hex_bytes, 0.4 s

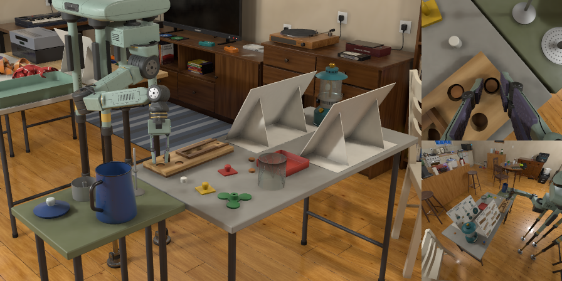R -196 868 2010, 2 93 -37, -100 0 -6, 31. Base. Camera 920, 0 37 93, 100 0 0

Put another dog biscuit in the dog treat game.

8657E670884381D7A19D8800800800
